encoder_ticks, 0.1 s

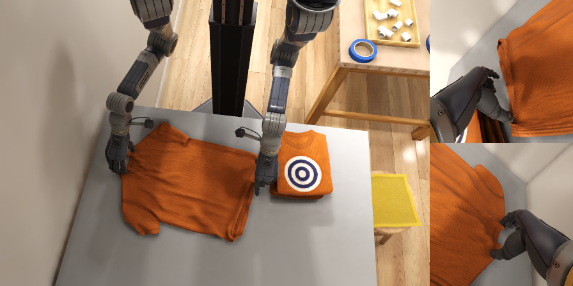R joints -27 -17 45 104 18 -54 -10, 393 -322 799, 2 0 -100, 99 -14 2, 73, tips 15 6 125, 21 93 126, 4 95 125, -13 95 122, -28 92 108. L joints 13 -15 -18 106 -8 -55 5, 402 155 801, 1 0 -100, -100 1 -1, 67, tips 13 8 123, 15 -106 123, 6 -44 75, -10 -40 67, -21 -39 60. Torso joints 639. Base. Camera 739 56 1890, -38 -6 -92, -13 99 -1
1739,1857,2555,3229,2252,1436,1938,73,15,6,125,21,93,126,4,95,125,-13,95,122,-28,92,108,2191,1883,1839,3259,1955,1423,2110,67,13,8,123,15,-106,123,6,-44,75,-10,-40,67,-21,-39,60,639,0,0,2048

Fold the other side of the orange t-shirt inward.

1737,1866,2572,3257,2261,1396,1920,57,15,14,124,21,83,125,4,83,125,-13,83,122,-28,80,109,2186,1889,1841,3284,1970,1392,2089,70,15,12,123,15,-106,124,6,-44,75,-10,-40,67,-22,-39,60,639,0,0,2048
